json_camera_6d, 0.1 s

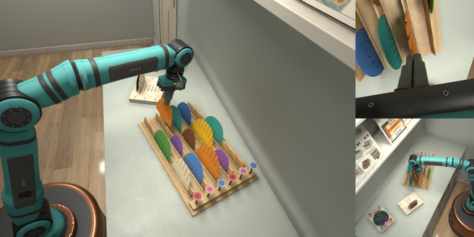R -46 -73 967, -24 76 60, -85 14 -51, 1. Base. Camera 792, 2 -70 -71
{"arm": {"position": [-0.046, -0.073, 0.967], "rotation": [0.477, 0.631, -0.612, -0.846, 0.141, -0.513], "gripper": 0.001}, "base": [0.000, 0.000, 0.000]}

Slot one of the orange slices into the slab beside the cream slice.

{"arm": {"position": [-0.065, -0.132, 0.982], "rotation": [0.366, 0.668, -0.648, -0.907, 0.100, -0.409], "gripper": 0.000}, "base": [0.000, 0.000, 0.000]}
